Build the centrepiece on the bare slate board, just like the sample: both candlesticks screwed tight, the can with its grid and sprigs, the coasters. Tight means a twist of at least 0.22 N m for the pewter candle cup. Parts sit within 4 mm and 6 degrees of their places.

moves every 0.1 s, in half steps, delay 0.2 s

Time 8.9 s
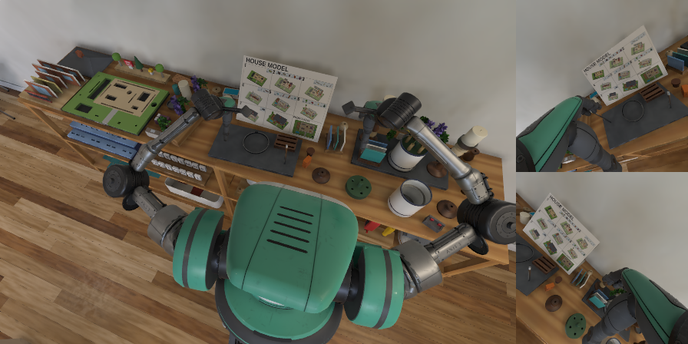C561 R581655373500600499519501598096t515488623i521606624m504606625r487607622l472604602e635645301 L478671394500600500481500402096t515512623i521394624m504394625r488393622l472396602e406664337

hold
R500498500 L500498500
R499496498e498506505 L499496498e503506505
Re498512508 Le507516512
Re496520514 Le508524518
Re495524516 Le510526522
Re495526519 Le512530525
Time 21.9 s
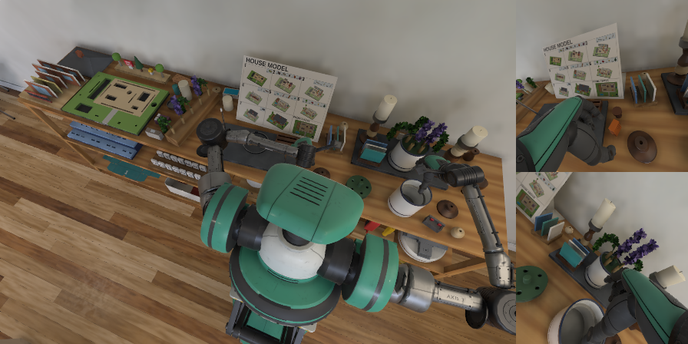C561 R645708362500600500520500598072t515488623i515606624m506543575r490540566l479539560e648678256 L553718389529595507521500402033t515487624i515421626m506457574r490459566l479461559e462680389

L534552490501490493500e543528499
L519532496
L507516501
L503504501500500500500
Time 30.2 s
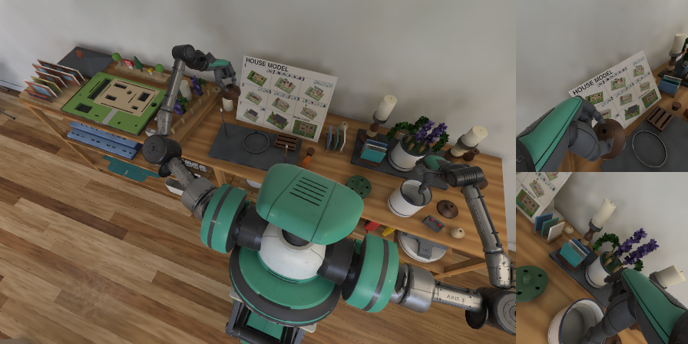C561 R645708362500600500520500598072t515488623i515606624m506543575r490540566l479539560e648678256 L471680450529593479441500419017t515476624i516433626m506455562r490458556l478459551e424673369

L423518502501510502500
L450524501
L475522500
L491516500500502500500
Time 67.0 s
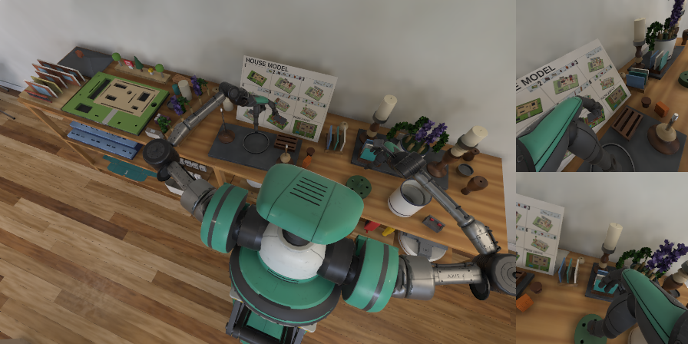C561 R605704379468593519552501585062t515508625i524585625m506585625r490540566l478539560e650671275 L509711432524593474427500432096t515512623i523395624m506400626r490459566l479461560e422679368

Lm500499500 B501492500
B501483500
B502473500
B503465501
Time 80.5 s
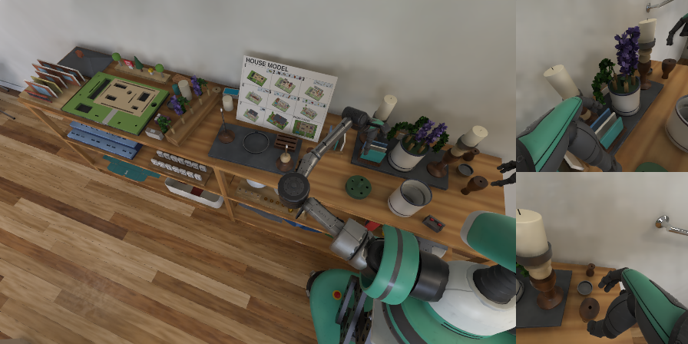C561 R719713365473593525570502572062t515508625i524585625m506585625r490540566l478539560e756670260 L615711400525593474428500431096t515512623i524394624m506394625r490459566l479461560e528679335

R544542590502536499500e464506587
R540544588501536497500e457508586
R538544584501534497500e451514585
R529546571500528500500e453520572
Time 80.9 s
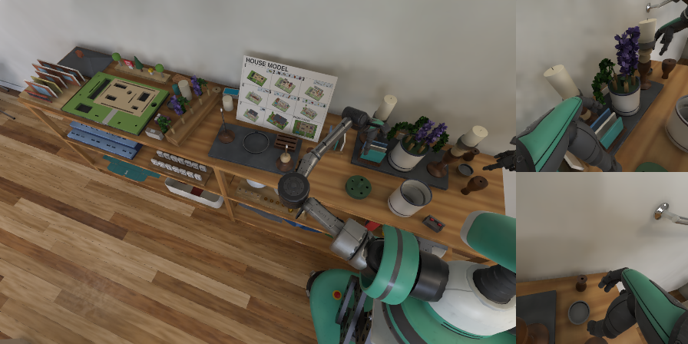C561 R729722384481593531586501552062t515508625i524585625m506585625r490540566l478539560e751671278 L615711400524593474428500431096t515512623i524394624m506394625r490459566l479461560e528679335

R520546555500520500500
R511536535502512499500
R504524519
R499512507
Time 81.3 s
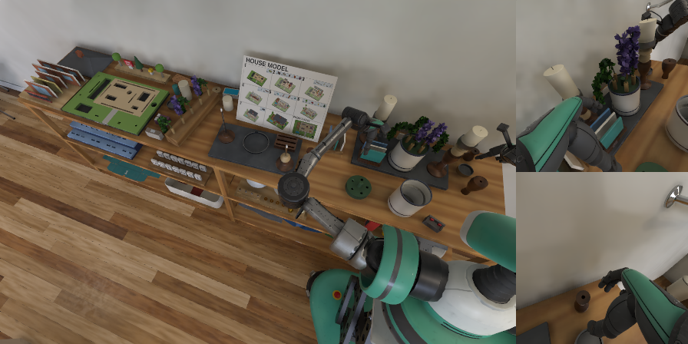C561 R735731399487594533594501534062t515508625i524585625m506585625r490540566l478539560e741675293 L615711400525593474428500431096t515512623i524394624m506394625r490459566l479461560e528679335

hold
hold
hold
hold
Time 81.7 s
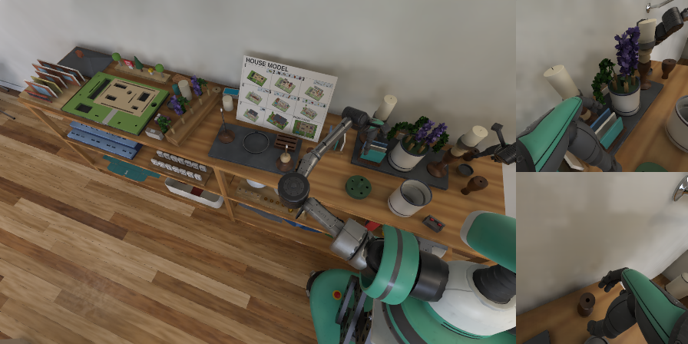C561 R736735402488593534595500532062t515508625i524585625m506585625r490540566l478539560e739677295 L615711400525593474428500431096t515512623i524394624m506394625r490459566l479461560e528679335

hold
R500496500
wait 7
R497510504
R497522506
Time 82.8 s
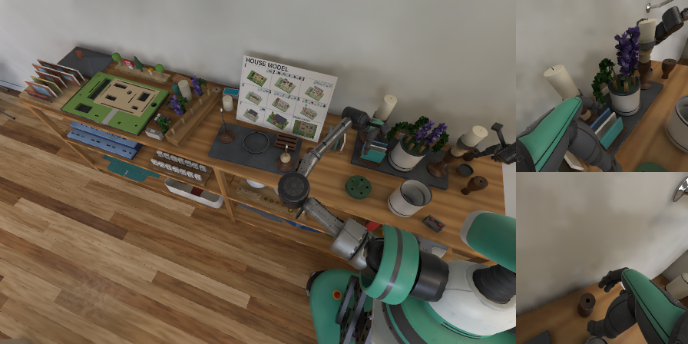C561 R736734402489593534595500532062t515508625i524585625m506585625r490540566l478539560e739677295 L615711400525593474428500431096t515512623i524394624m506394625r490459566l479461560e528679335

R493536513
R494546517
R495548519
R495544516e479518519
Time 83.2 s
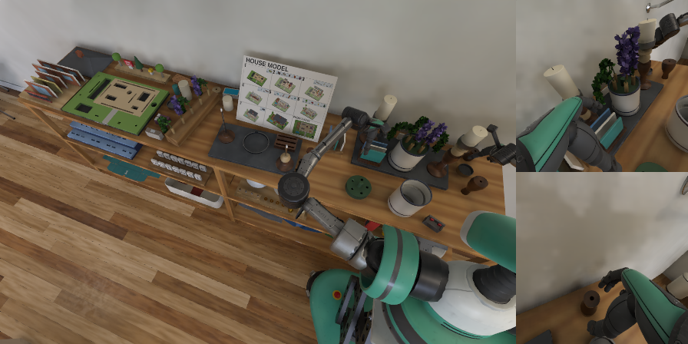C561 R735740404489593534595500532062t515508625i524585625m506585625r490540566l478539560e738679297 L615711400525593474428500431096t515512623i524394624m506394625r490459566l479461560e528679335

R495532512
R497520506
R499510503
hold
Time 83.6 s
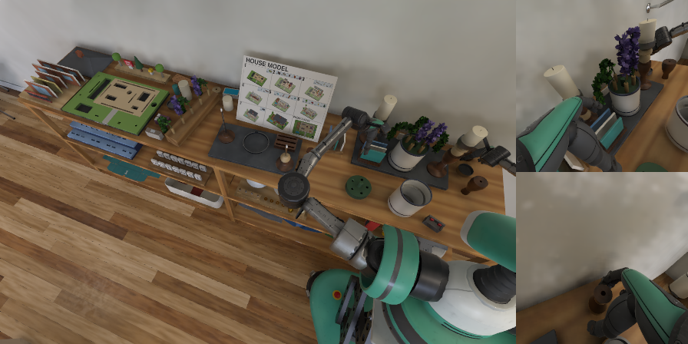C561 R734748407488593534595500532062t515508625i524585625m506585625r490540566l478539560e733683301 L615711400525593474428500431096t515512623i524394624m506394625r490459566l479461560e528679335

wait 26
Rt500504500i500495500m500495500 Lt500490501i500510501m500505500
Li500510502m500511500
Ri500495500m500495500 Lt500492501i500509501m500512500
Rt500503500i500495500m500495500 Lt500495500i500505500m500505500
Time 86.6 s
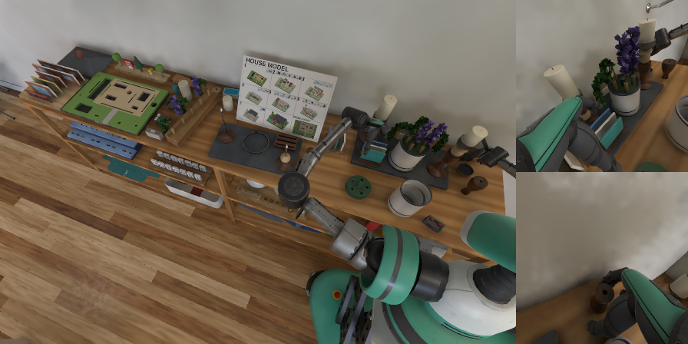C561 R734749407489593534595500532060t515508625i524584625m506584625r490540566l478539560e733684301 L615711400525593474428500431096t515510623i524396624m506395625r490459566l479461560e528679335

Rt500504500i500495500m500495500 Li500501500
Ri500495500m500495500 Lt500491501i500503501m500502500r500500499l500500499
Rt500504500i500495500m500495500 Lt500499500i500501500m500502500r500501500l500499500
Rt500505500i500495500m500495500 Lt500501500i500501500l500500501
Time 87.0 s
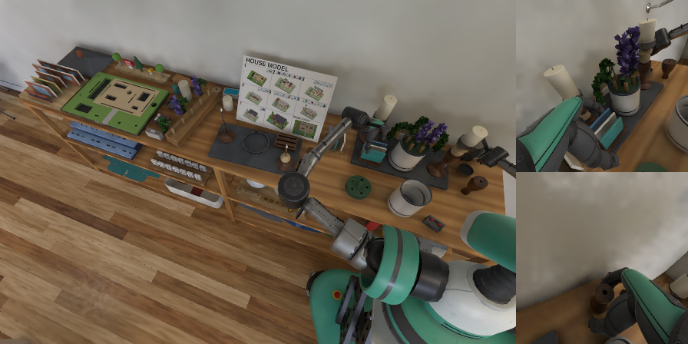C561 R734749407489593534595500532049t515513625i524577625m506577625r490540566l478539560e733684301 L615711400525593474428500431080t515500624i524406625m506404625r490459566l479461560e528679335

Ri500495500m500495500 Ll500500501
Rt500505500i500495500m500495500
Rt500505500i500495500m500495500 Lr500499500
Rt500501500i500499500m500499500
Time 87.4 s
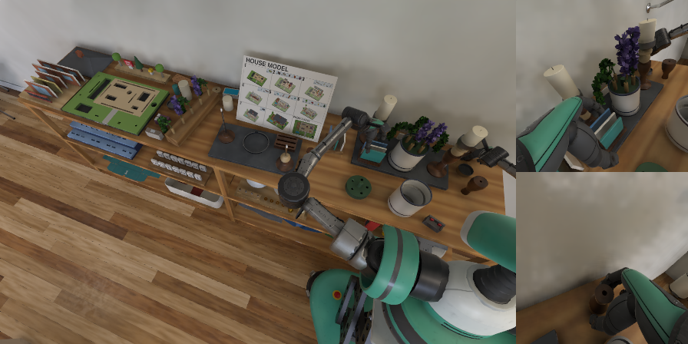C561 R734749407489593534595500532038t515518625i524571625m506571625r490540566l478539560e733684301 L615711400525593474428500431077t515499624i524407626m506406625r490460566l479461560e528679335

Rt500507499i499497499m500498499r500500499
Rt501513498i499495499m500495498r500500497l501500497
Rt501517496i499493498m500493497
Rr500500497
R499496498t501516497i499491498m500491498r500500497l501500498 L504498495
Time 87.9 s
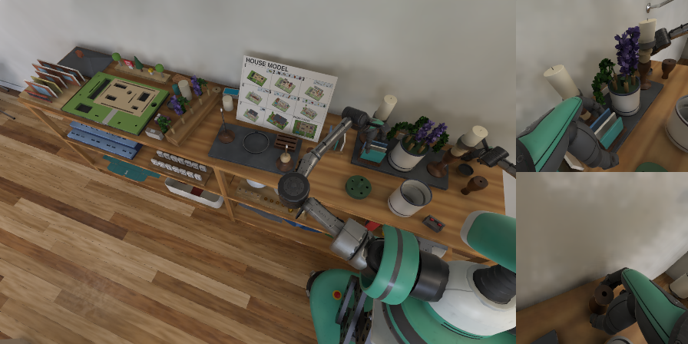C561 R734749407489593534595500532034t515519625i524569625m506569625r490540565l479539559e733684301 L615711400525593474428500431078t515499624i524407626m506406625r490460566l478461560e528679335

R499486498l501500498 L512498484500498500500
R500468496500498500500r500500497l500500498 L524498470500494500500
R497448490500494500500m500492497l500500498 L540500450500490500500
R494428481500488500500r500501497l500500498 L554500433500488500500
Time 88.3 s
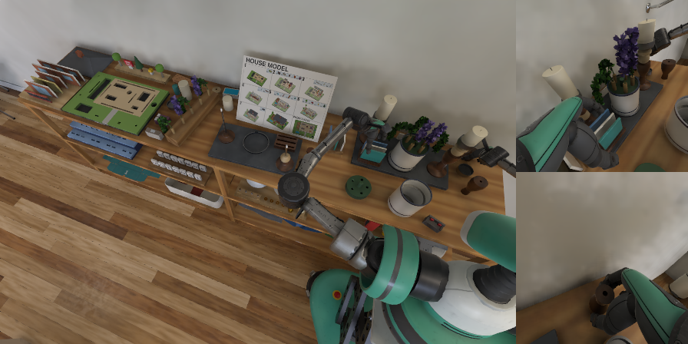C561 R734748407489593534595500532033t515520625i524568625m506569626r490540561l479539556e733683301 L616711399525593474428500430078t515499624i524407626m506406625r490460566l478461560e528679335

R488412470500480500500e537454461 L565498420500486500500
R487404461500472500500r500501498l500501498e544450448 L571498419500486500500
R483400454500466500500e544456440 L578500422500484500500
R481400451500464500500e541462438 L584500430499484498500
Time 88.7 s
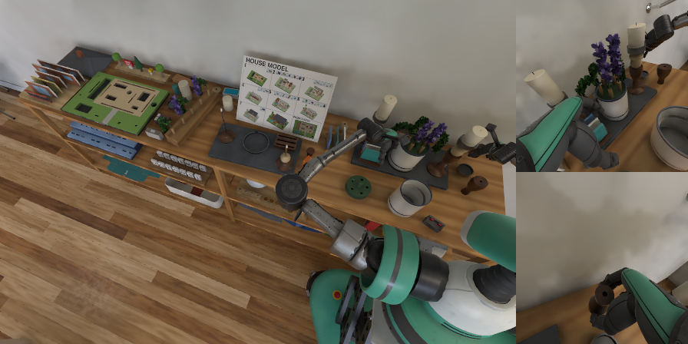C561 R732735404486593533592500540033t515520625i524568625m506568625r490541558l479539553e739677296 L626711386527594477434500424078t515499624i524407626m506406625r490460566l478461560e527678333

R481398451500464500500t502517496r500501499l500501499 L593498441499484498500
R481400451498464501500 L597500452498484501500
R481398451498464501500 L601500459498484501500e583482561
R481398451498464501500r499501499l500501499 L605500462500484500500
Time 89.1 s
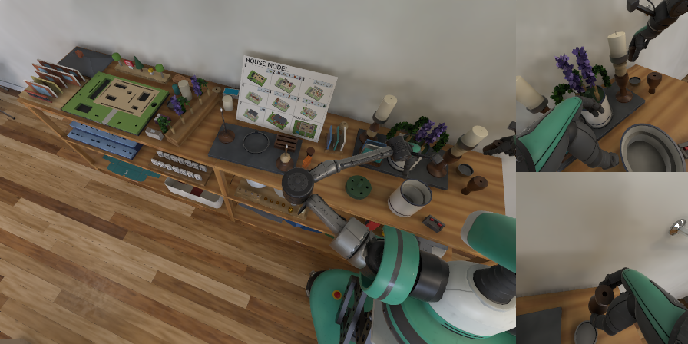C561 R728714394479593529580499561033t515520625i524568625m506568625r490541557l478541552e747669283 L644711372529594480443500418078t515499624i524407626m506406625r490460566l478461560e533677340

R480398452500464500500 L605500462500484500500
R480398452500464500500e507476464 L605500462499484498500
R480398452498464501500e504472470 L605500462499484498500
R480398452498462501500 L603498463502484499500e624478524
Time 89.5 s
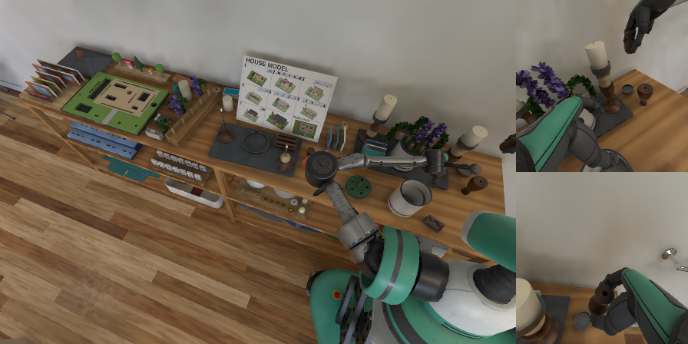C561 R724693384472593523562500579033t515520624i524568625m506568625r490543556l478542551e751664274 L665711364531594483453500412078t515499624i524407626m506406625r490460566l478461560e552674352

R480400452497462499500 L603500463502484499500
R482400453500466500500 L601498471502484499500
R483408457500468500500 L592500485500484500500
R485426465500474500500 L581502509500484500500e593494489
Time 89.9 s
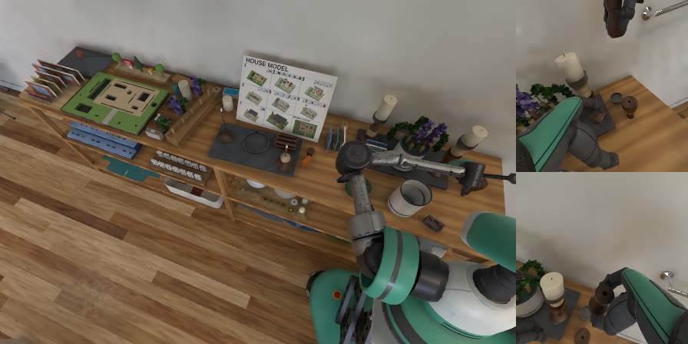C561 R720672374467593514539500592033t515520624i524568625m506568625r490543556l478542551e751659269 L687711356533593487464500407078t515499624i524407626m506406625r490460566l478461560e578670358

R489448476500482500500 L566506539499484498500e569500488
R492470486498490501500 L549512555501486497500e550506490
L536520556502490499500e533510493
R497496499500498500500 L526526543502494499500
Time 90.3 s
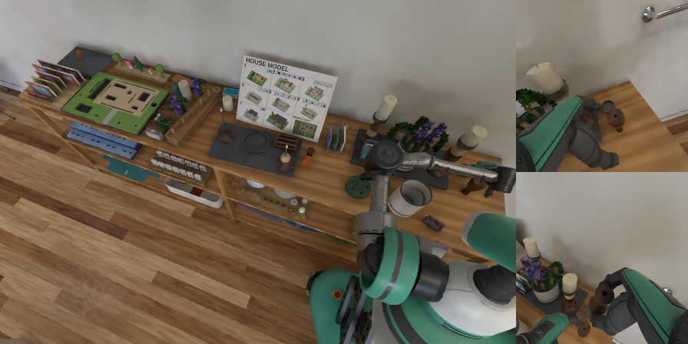C561 R717656366465593508521499598033t515520624i524568625m506568625r490543556l478542551e750656269 L705712357534594490475499403078t515499624i524407626m506406625r490460566l478461560e597670356

L515526523
L509518508
hold
Rt503516497
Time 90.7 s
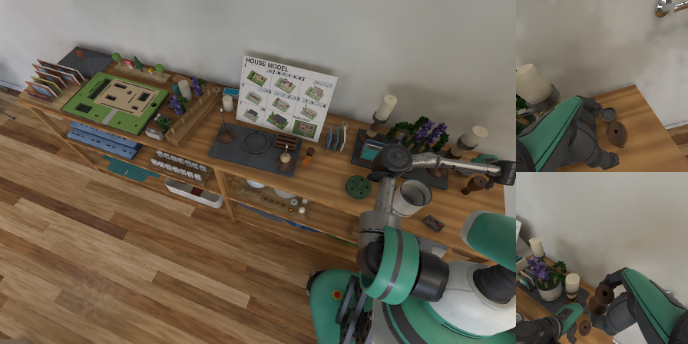C561 R716655365465593507519500598033t515520624i524568625m506568625r490543556l478542551e750655269 L711717366535594493480500402078t515499624i524407626m506406625r490460566l478461560e603672355

hold
hold
hold
L503510501
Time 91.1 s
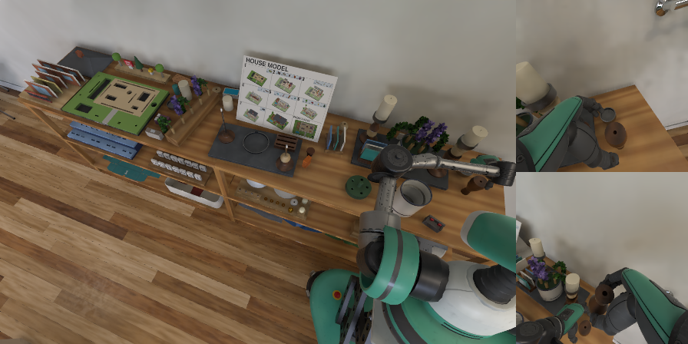C561 R716655365465593507519500598033t516520624i524568625m506568625r490543556l478542551e750655269 L711718366535593493480500402078t515499624i524407626m506406625r490460566l478461560e603673355

L506522503500498500500
L511538503
L514546504
L517548502
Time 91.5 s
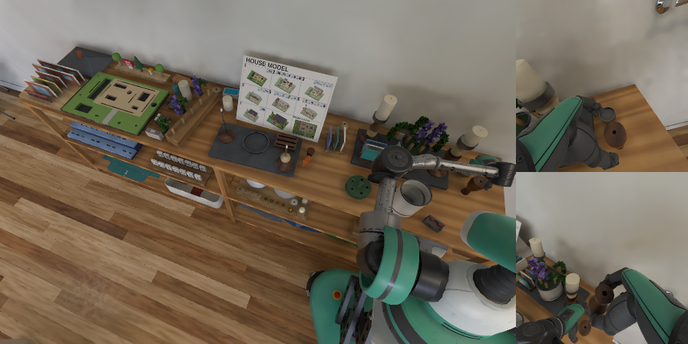C561 R716655365465593507519500598033t516520624i524568625m506568625r490543556l478542551e750655269 L712720366535593493480500402078t515499624i524407626m506406625r490460566l478461560e604674354

L516544500e518516495
L512532498
Rt500516497 L506520499
L503510498
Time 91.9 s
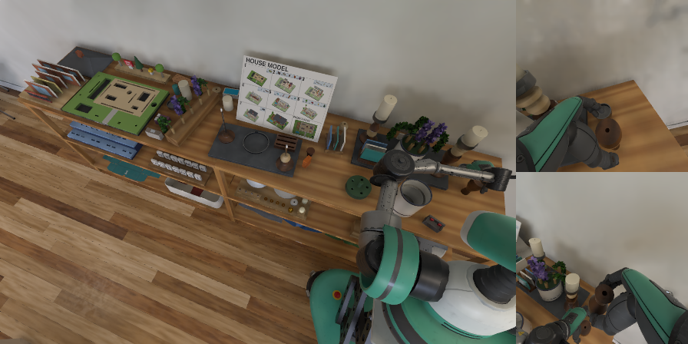C561 R716655365465593507519500598033t516520624i524568625m506568625r490543556l478542551e750655269 L715730367535593493480500402078t515499624i524407626m506406625r490460566l478461560e608679354

hold
hold
hold
hold
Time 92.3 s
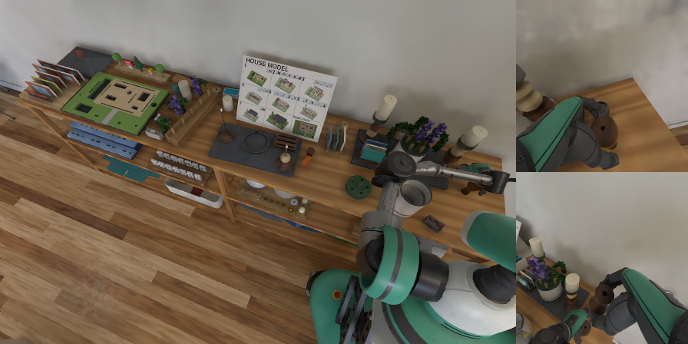C561 R716655365465593507519500598033t515520624i524568625m506568625r490543556l478542551e750655269 L716732367535593493480500402078t515499624i524407626m506406625r490460566l478461560e609680353

hold
L497496499
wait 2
L500500500
hold
Lt500497500i500502500m500503500
Lt500495500i500504500m500505500
Lt500495500i500504500m500505500
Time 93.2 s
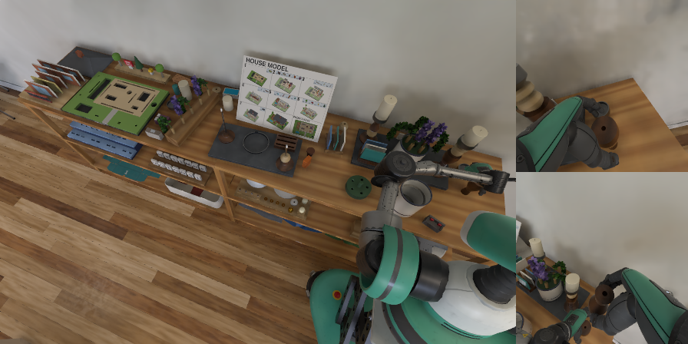C561 R716655365465593507519500598033t515520624i524568625m506568625r490543556l478542551e750655269 L716732367535593493480500402078t515499624i524407626m506406625r490460566l478461560e609680353

Lt500495500i500504500m500505500
Lt500495500i500504500m500505500
Li500504500m500505500
Lt500496500i500504500m500505500
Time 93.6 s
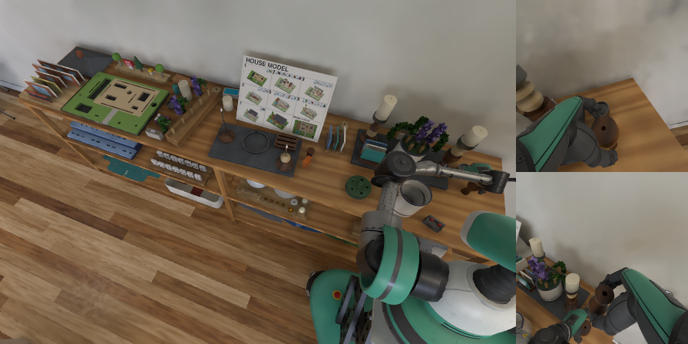C561 R716655365465593507519500598033t515520624i524568625m506568625r490543556l478542551e750655269 L716732367535593493480500402068t515494624i524411626m506412625r490460566l478461560e609680353

Lt500496500i500504500m500505500
Lt500496500i500505500m500505500
Lt500496500i500505500m500505500
Lt500496500i500505500m500505500
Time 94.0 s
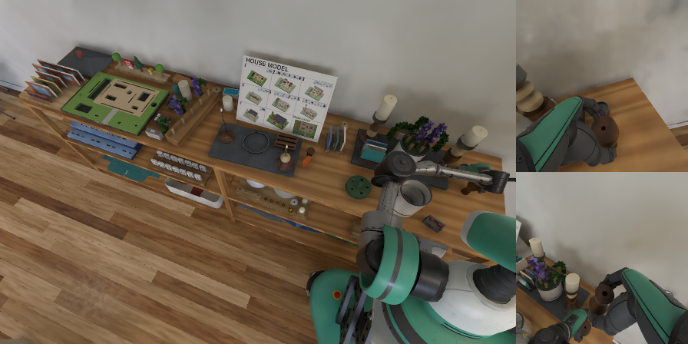C561 R716655365465593507519500598033t515520624i524568625m506568625r490543556l478542551e750655269 L716732367535593493480500402057t515489624i523416626m506418625r490460566l478461560e609680353

Lt500501500i500505500m501500500
Li500505500m500499500
Lt500496500i500501500m500502500l500500499
Lt500488499i500502500m500506499r500500497l500500498
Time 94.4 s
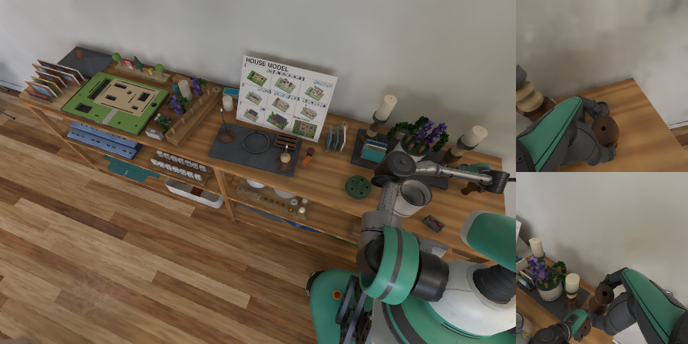C561 R716655365465593507519500598033t515520624i524568625m506568625r490543556l478542551e750655269 L716732367535593493480500402052t515489624i524422626m506421626r490460566l478461560e609680353

Lt501482498i500505499m500508498l501500497
L500498500t501484498i499506499r500500497
L500488500t501484498i499508499m500509498r500500497l501499497
L498476497r500500497
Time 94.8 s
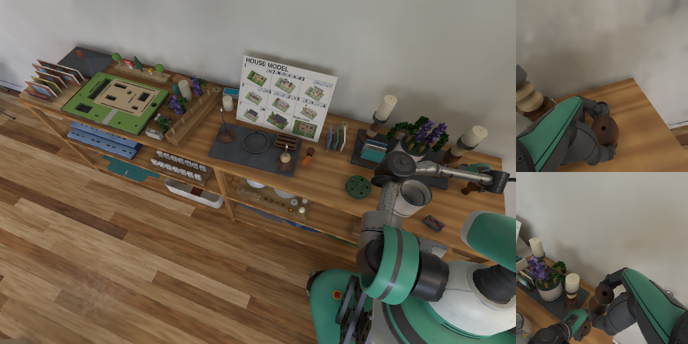C561 R716655365465593507519500598033t515520624i524568625m506568625r490543556l478542551e750655269 L716732367535593493480500402049t515486624i524422626m506422625r490460564l479461558e609680353

L489458492500502500500r500500497l501500498
L476442486500504500500r500500497l500500498
L458428478500508500500e454462512
L441422469500512500500r500499497l500500498e439458514
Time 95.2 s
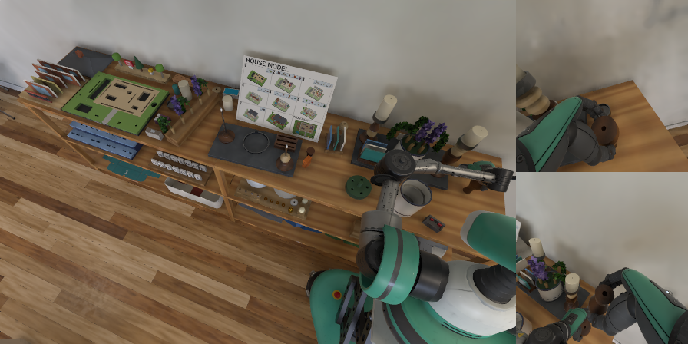C561 R716655365465593507519500598033t515520624i524568625m506568625r490543556l478542551e750655269 L715726366535593493480500402049t515486624i524422626m506423625r490460560l479460555e608678354

L432420460498514501500e429462512
L425422457498516501500l500499498e423466509
L424422458498516501500
L424422458498516501500r499499499
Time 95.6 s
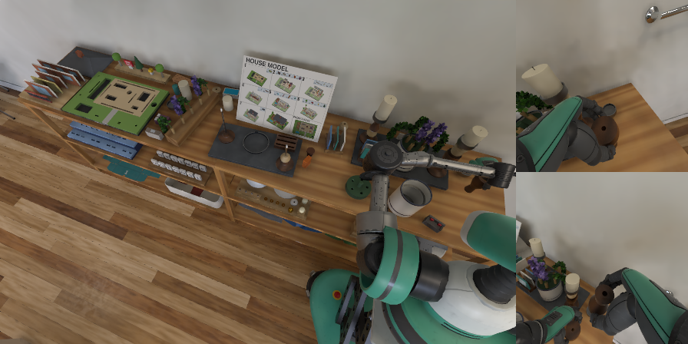C561 R716655365465593507519500598033t515520624i524568625m506568625r490543556l478542551e750655269 L703710359535593490472500404049t515486624i524423626m506423625r490459557l479460553e596670356

Rt502516497m499492497 L423420456498516501500
L423422456500516500500
L423424461500516500500r500499499l500499499e429474487
L422430471498518501500
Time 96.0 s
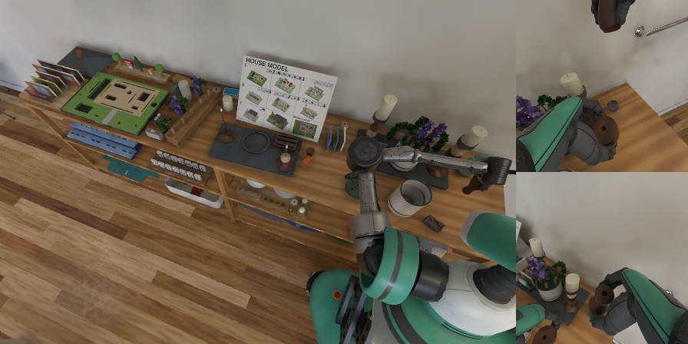C561 R716655365465593507519500598033t515520624i524568625m506568625r490543556l478542551e750655269 L687694351533593486461500408049t515486624i524423626m506423625r490458557l478459552e580665357

L421442494498518501500
L420460520498516501500
L418478551498516501500
L418490571498516501500
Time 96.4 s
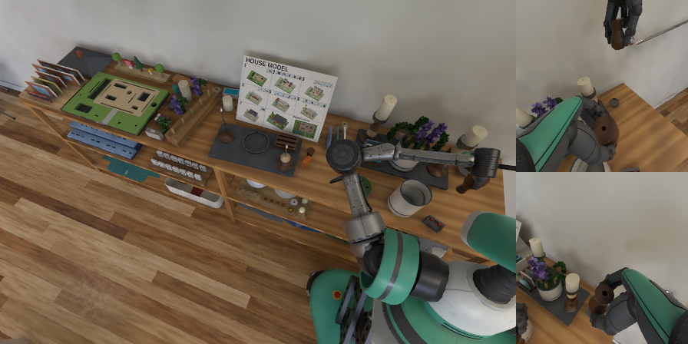C561 R716655365465593507519500598033t515520624i524568625m505568625r490543556l478542551e750655269 L670681347532593483451500413049t515486624i524423626m506423625r490457556l478458551e565662354

L418498583500516500500e422528468
L419498585500516500500
L419498585501516502500
L419500585501516502500
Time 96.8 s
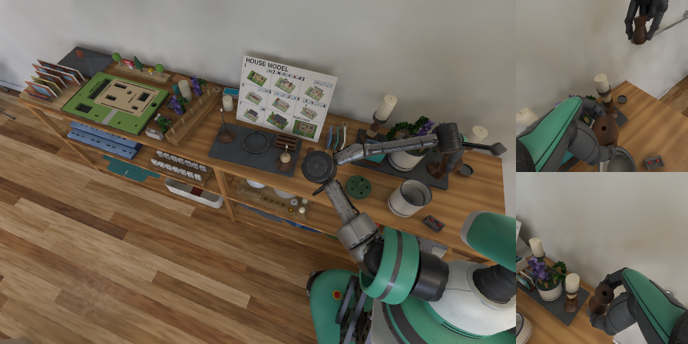C561 R716655365465593507519500598033t515520624i524568625m505568625r490543556l478542551e750655269 L653680362529593478441500419049t515486624i524423626m506423625r490457556l478458551e547668349

L419500585500516500500
L417498586500514500500
L417498586503514501500
L420498582503516501500
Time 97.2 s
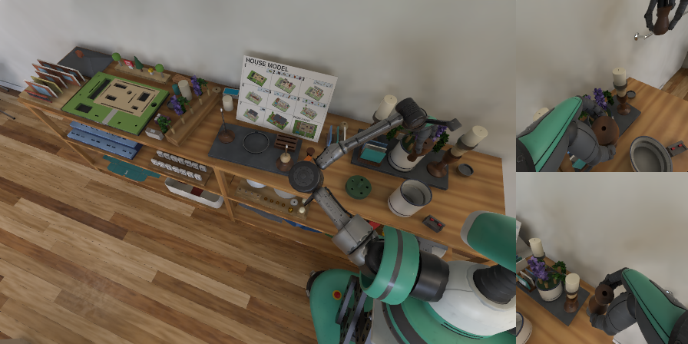C561 R716655365465593507519500598033t515520624i524568625m505568625r490543556l478542551e750655269 L637680379526593475432499426049t515486624i524423626m506423625r490457556l478458551e538673343

L426500576501514502500e500500500
L434498570500512500500
L451498551500510500500
L468500532
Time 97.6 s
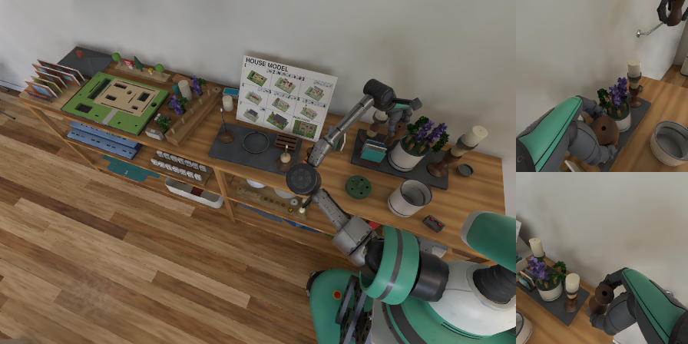C561 R716655365465593507519500598033t515520624i524568625m505568625r490543556l478542551e750655269 L620680396523593473425499434049t515486624i524423626m506423625r490457556l478458551e536675342

L485500513503504501500
hold
Rt500516497
hold
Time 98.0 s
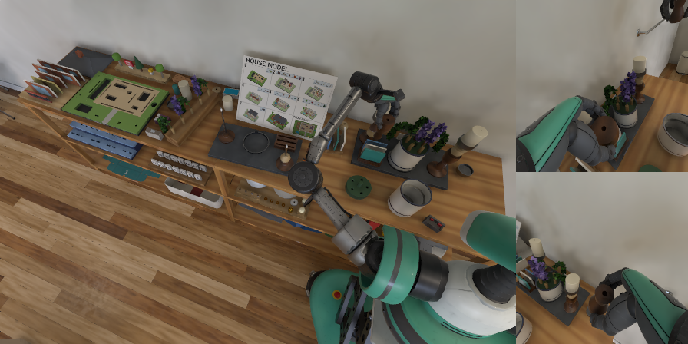C561 R716655365465593507519500598033t515520624i524568625m505568625r490543556l478542551e750655269 L614680402523593472422500437049t515486624i524423626m506423625r490457556l478458551e538675344

hold
B500503500
B499509500
B499515500
